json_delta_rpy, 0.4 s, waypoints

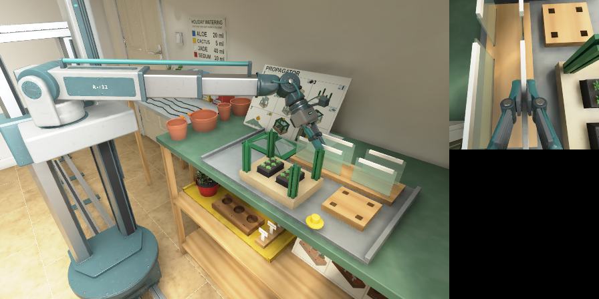R 700 597 926, 65 0 -76, 0 -100 0, 6. Base. Camera 1058 -111 1343, -67 56 -49, 66 75 -4

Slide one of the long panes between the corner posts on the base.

{"arm": {"position": {"x": -2.6, "y": -15.8, "z": 101.1}, "rotation": {"roll": 0.0, "pitch": 0.1, "yaw": 0.0}, "grip": 0.00}, "base": {"forward": -0.1, "left": 0.0, "turn_left": 0.0}}
